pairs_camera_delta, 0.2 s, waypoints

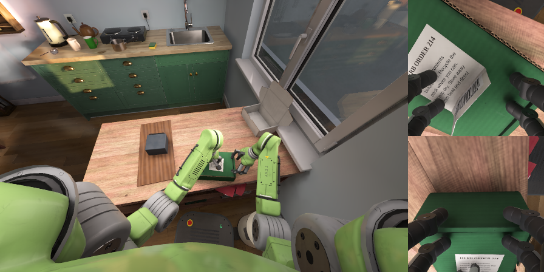R 176 157 754, -35 50 79, -6 83 -55, 60, tips 19 -38 146, 18 38 147, -18 38 147, -18 -38 146. L 23 152 748, -2 55 84, -88 39 -28, 79, tips 18 44 146, 18 -51 147, -18 -45 147, -18 44 147. Base. Camera 1573, 0 -57 -82

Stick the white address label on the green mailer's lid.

R: position x=+0 y=+4 z=+4 rotation rx=-1.2 ry=+0.5 rz=-0.2 grip=+1 thumb thumb_x=+0 thumb_y=+0 thumb_z=+0 index index_x=+0 index_y=+0 index_z=+0 middle middle_x=+0 middle_y=+0 middle_z=+0 ring ring_x=+0 ring_y=-4 ring_z=+2 | L: position x=-4 y=+3 z=+2 rotation rx=-0.3 ry=-0.6 rz=+0.3 grip=-15 thumb thumb_x=+0 thumb_y=+0 thumb_z=+0 index index_x=+0 index_y=+7 index_z=+0 middle middle_x=+0 middle_y=+1 middle_z=+0 ring ring_x=+0 ring_y=+0 ring_z=+0 | base forward=+0 left=+0 turn_left=+0.0
